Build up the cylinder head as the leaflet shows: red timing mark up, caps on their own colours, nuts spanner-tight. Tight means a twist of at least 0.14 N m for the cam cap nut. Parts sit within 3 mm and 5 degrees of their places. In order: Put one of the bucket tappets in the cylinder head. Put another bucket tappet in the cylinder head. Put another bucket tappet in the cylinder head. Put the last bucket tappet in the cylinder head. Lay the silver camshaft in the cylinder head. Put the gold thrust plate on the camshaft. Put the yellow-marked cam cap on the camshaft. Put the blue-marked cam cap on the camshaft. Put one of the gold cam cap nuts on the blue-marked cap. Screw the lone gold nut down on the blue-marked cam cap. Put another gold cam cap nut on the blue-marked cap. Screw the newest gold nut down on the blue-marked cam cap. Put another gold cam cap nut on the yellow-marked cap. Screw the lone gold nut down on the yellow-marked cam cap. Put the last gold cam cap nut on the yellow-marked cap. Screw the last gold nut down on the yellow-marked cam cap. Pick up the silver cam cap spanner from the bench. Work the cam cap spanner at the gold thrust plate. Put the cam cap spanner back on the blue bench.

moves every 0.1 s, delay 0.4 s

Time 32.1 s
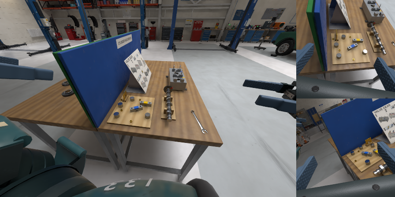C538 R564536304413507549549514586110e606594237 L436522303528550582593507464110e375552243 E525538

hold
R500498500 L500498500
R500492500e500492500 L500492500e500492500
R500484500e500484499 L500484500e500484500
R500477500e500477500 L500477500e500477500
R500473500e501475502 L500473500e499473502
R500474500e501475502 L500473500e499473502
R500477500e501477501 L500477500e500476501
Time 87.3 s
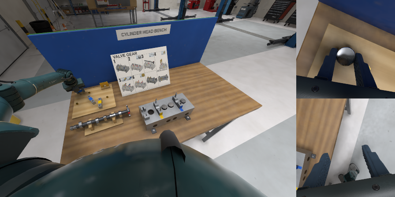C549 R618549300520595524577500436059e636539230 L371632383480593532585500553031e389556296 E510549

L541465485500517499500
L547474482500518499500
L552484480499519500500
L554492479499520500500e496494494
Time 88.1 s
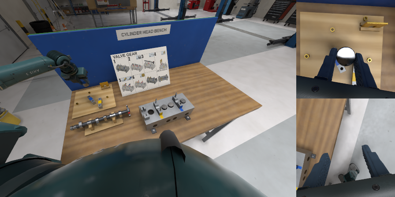C549 R618549300520595524577500436059e635539230 L400604372494593537599501515031e377544283 E510549

L555500478500523500500
L555500478500523499500
L555500478500522499500e509502514
L555500477500522499500e511500517
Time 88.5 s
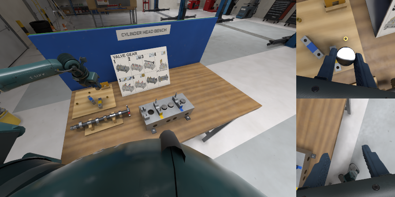C549 R618550300520595524577500436059e636539230 L423604363505593537599501484031e377544282 E510549

L554499477500522500500
L553499477500522500500
L554499477500521500500
L554500477500520500500
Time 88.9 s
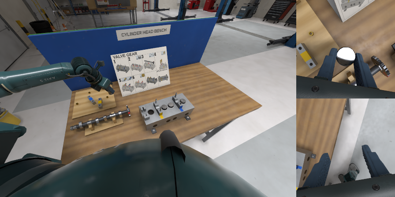C549 R618550300520595524577500436059e636539230 L446604354517593534588500453031e380545287 E510549

L554500477500519500500
L553500477499518499500
L553501477499517499500e533504526
L551504478500515499500e534504524
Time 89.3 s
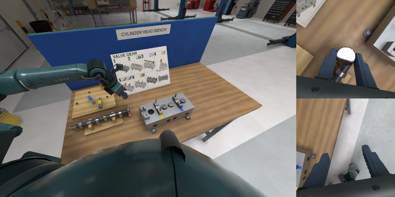C549 R618549300520595524577500436059e636539231 L469603345526593527570501428031e386546296 E510549

L544510481500513500500
L534517484500510500500
L519522491500506500500
L507522497
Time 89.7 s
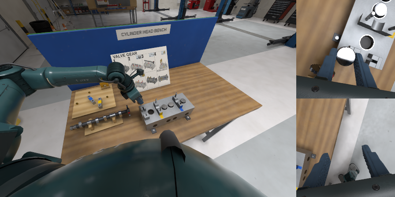C549 R618549300520595524577500436059e635539230 L494604335533593518547500412031e402549309 E510549

L501514500500501499500
hold
L499500500
hold
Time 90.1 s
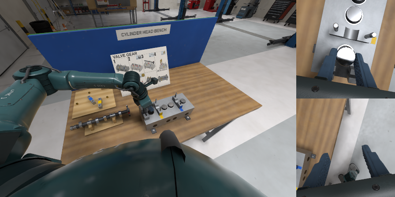C549 R618550300520595524577500436059e635539230 L503612331534593514538500407031e410553313 E510549

hold
L500502500
L500504499501499501500
L500505498
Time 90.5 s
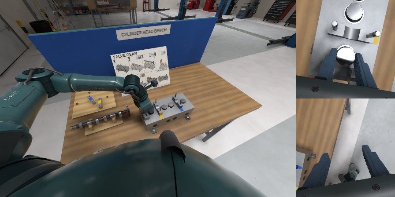C549 R618549300520595524577500436059e635539230 L503614330535593514537500407031e410555313 E510549

L501505498
L500506499
L500506500
L500506500
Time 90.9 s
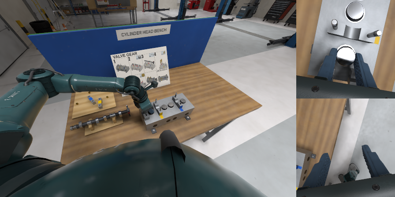C549 R618549300520595524577500436059e635539230 L503615330534593515538501407031e410555313 E510549

L500506500
L500505500
hold
hold
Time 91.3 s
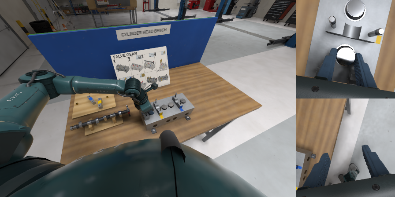C549 R618549300520595524577500436059e635539230 L503618330534593515538501408031e411556313 E510549

L500501500500500500510
L500501500500500500506
hold
hold
L500500501
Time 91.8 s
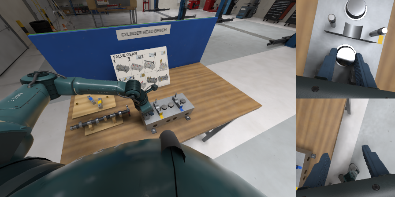C549 R618549300520595524577500436059e635539230 L503619330534593515538501408031e411557313 E510549

L499489501
L498475501
L484469501501500502500
L465472501501500504500e472478489
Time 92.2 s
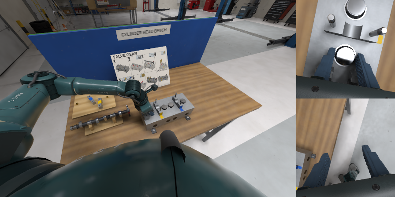C549 R618549300520595524577500436059e635539230 L503619330534593515538501408037e411557313 E510549

L449483503502500506500e463479481
L442493505502499509514
L440499504503499510500
L440500501503499511500
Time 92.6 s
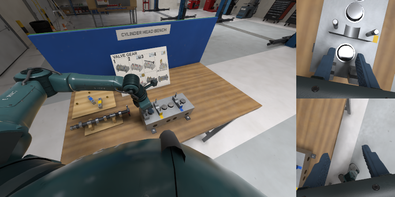C549 R618550300520595524577500436059e635539230 L500611330533593515538502408037e408553312 E510549

L439501496503499511500
L440501490503499510500
L441502485503499510500
L443504483502499509500
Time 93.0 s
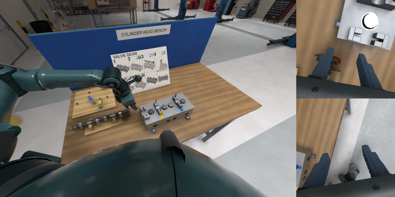C549 R618550300520595524577500436059e635539230 L478607331523596519538509408047e393546303 E510549

L451512484502499508500
L462521487502500507500
L478526493
L491526498500500502500
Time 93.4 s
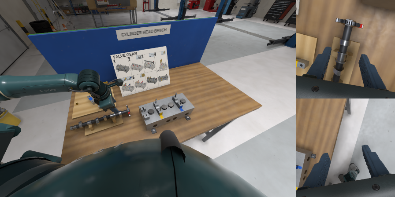C549 R618549300520595524577500437059e636539230 L453607327509597524538519409051e379544287 E510549

L499517501
hold
hold
hold
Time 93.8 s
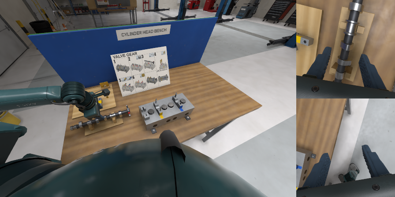C549 R618549300520595524577500436059e636539230 L437614322500597526536524410051e373543274 E510549

L500500500
L500501500
L499509503505500502500
L499519506511500505500
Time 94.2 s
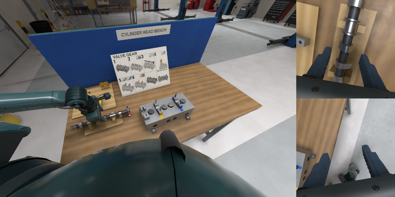C549 R618549300520595524577500436059e635539230 L437619322499597526536524410051e373544275 E510549

L501524506514500506500e506509513
L501522506514500505500
L500518505512500504500
L500515503508500503500
L500508502505500502500
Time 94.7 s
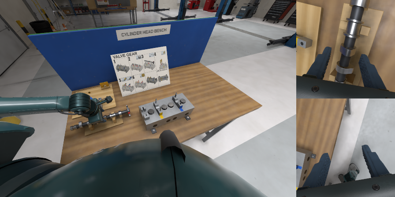C549 R618549300520595524577500436059e635539230 L436624323495594535535535413051e374546276 E510549

hold
L500500500
hold
L500500500500500500460
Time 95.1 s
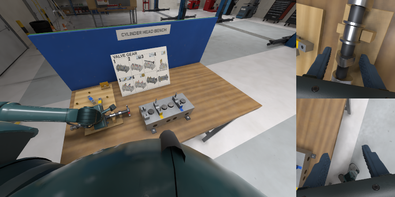C549 R618549300520595524577500436059e636539230 L436631325490587549533549419051e377550281 E510549

L500500500500500500460
L500500500500500500460
L500500500500500500460
hold
hold
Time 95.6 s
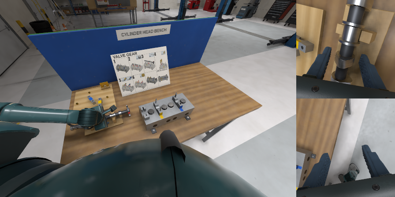C549 R618549300520595524577500436059e635539230 L436631325489586549532550420049e377551281 E510549

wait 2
L500492499
L501483500
L505469504
L512460506500500499500
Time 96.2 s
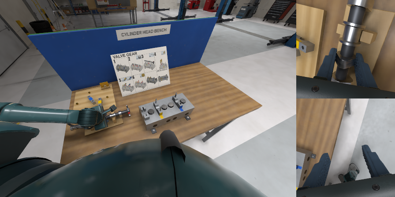C549 R618549300520595524577500436059e635539230 L436631325489586550532550420032e377551281 E510549

L519452509497500498500
L524451513495500497500
L530452516494500496500
L532456517493500496500
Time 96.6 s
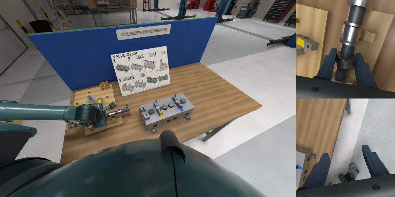C549 R618549300520595524577500436059e636539230 L438624325489587548532549419032e377549280 E510549

L536459518492501495500e524487532
L540463517491501495500e527485534
L544469516490500495500e532488535
L547476515490500495500e537494534
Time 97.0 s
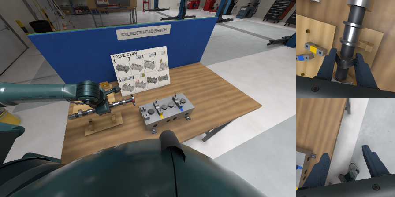C549 R618549300520595524577500436059e636538230 L447607330492592538535539415032e380545287 E510549

L550483514490500494500e541497532
L551489511489500494500e543498529
L552492509488500494500e542499525
L553494508488500494500e545503522
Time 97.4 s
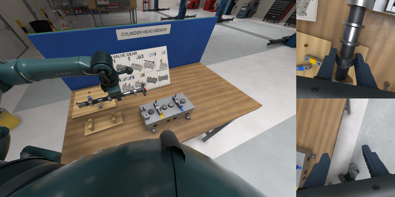C549 R618549300520595524577500436059e636539230 L463595337497597523536523410032e391541301 E510549

L554495505487500493500e544505518
L554496502487500493500e546506515
L554495500487500493500e547505512
L554495498487500493500e546506508
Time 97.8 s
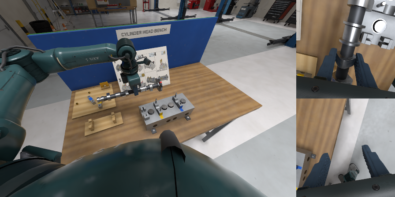C549 R618549300520595524577500436059e636538230 L485592343505600506538504407032e409540314 E510549

L554495497487500493500e548505505
L552496496487500493500
L549502496488499494500
L542507496490499495500
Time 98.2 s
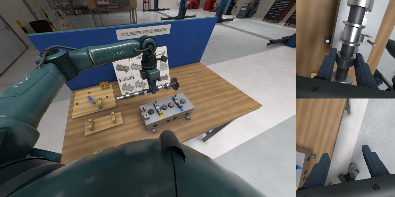C549 R618549299520595524577500436059e635538230 L507592344513598486537482409032e429543321 E510549

L526515496493500496500
L511520496495500497500
L501520498
L499515499
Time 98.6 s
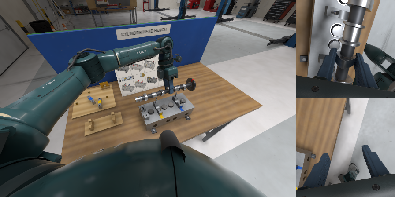C549 R618549300520595524577500436059e635539230 L528593343521592468535463414032e450546322 E510549

L499506500500500499500
hold
hold
hold
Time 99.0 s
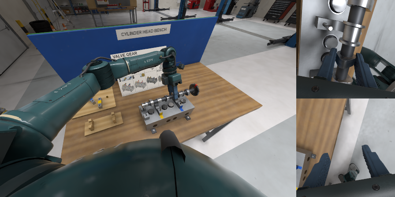C549 R618549300520595524577500437059e635539230 L534602342524590463534456417032e458551320 E510549

hold
L499495499
L499494499
L499495500499500499500
L500495500
hold
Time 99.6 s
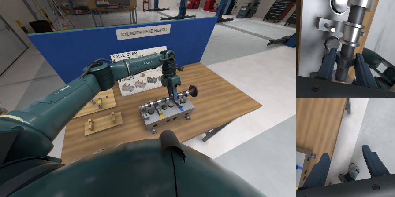C549 R618549300520595524577500436059e635539230 L533604342524590463534456417032e458553320 E510549

hold
L500501499498500499500
L500507499497500499500
L499510499497500500500
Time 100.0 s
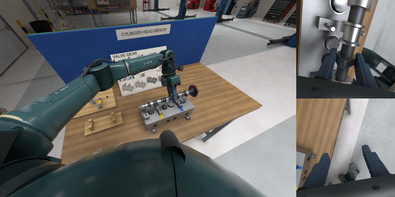C549 R618549300520595524577500436059e635539230 L533604342524589462534456417032e458553320 E510549

L499509500498500500500
L500506500
L500504500
hold
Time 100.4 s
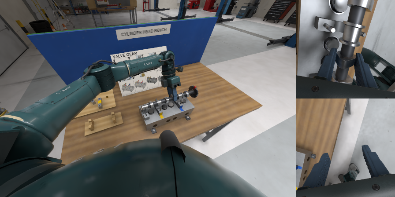C549 R618549300520595524577500436059e635539230 L534606341525588460534454418032e459554320 E510549

L499498500
hold
hold
L499497500
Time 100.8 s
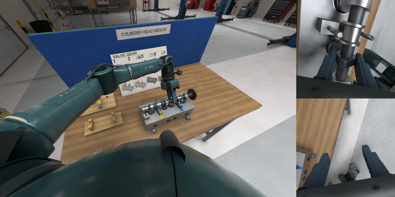C549 R618549300520595524577500436059e635539230 L534610341525588459534453419032e460556319 E510549

L499499500502500499500
L499501500503500499500
L500502500
L500502500
L500501500
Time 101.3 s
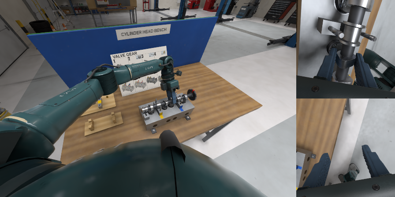C549 R618549300520595524577500436059e635539230 L533611341525588459534453419032e460557319 E510549

L499501500
L500501500
L500500500
hold
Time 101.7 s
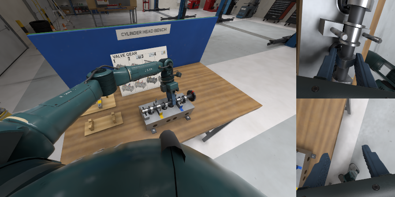C549 R618549300520595524577500436059e635539230 L533614341525589461534455417032e459558319 E510549

hold
L500496501
hold
hold
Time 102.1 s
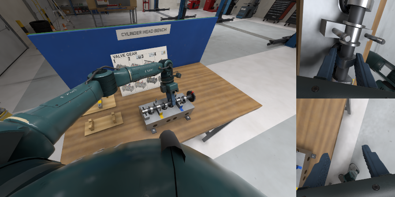C549 R618549300520595524577500436059e635539230 L533615342525589461533455417032e460558319 E510549

hold
L499496500
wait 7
L500500499500500500511
hold
hold
hold
hold
L499500500
hold
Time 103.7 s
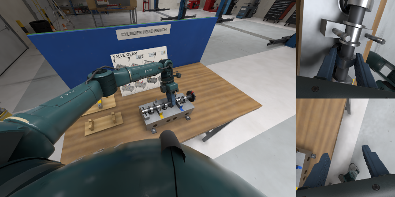C549 R618549300520595524577500436059e635539230 L533615342525589462533455417032e460558319 E510549

hold
hold
hold
hold
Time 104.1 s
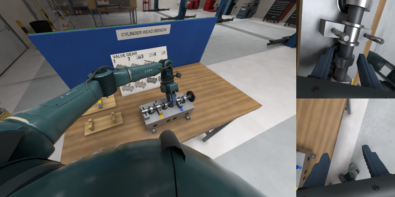C549 R618549300520595524577500436059e635539230 L533615342525589461533455417043e460558319 E510549

L500501501
L500502501
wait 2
L498488503500500500531
L495476507
L487465514501497500500
